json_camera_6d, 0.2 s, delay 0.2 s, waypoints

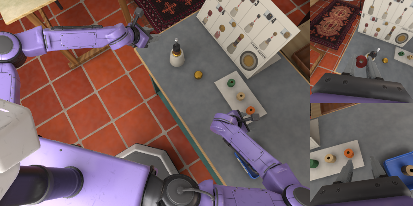R 381 79 988, 68 1 74, 36 87 -34, 52. L -5 -280 970, 59 -25 76, 66 69 -28, 31. Base. Camera 1070, -11 -29 -95
{"right": {"position": [0.381, 0.079, 0.988], "rotation": [0.643, -0.493, -0.586, 0.359, 0.870, -0.338], "gripper": 0.052}, "left": {"position": [-0.005, -0.280, 0.970], "rotation": [0.460, -0.673, -0.579, 0.661, 0.695, -0.283], "gripper": 0.031}, "base": [0.000, 0.000, 0.000]}

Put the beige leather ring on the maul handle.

{"right": {"position": [0.360, -0.014, 1.010], "rotation": [0.553, -0.652, -0.519, 0.596, 0.745, -0.300], "gripper": 0.055}, "left": {"position": [-0.005, -0.280, 0.969], "rotation": [0.460, -0.672, -0.581, 0.661, 0.696, -0.281], "gripper": 0.021}, "base": [0.000, 0.000, 0.000]}
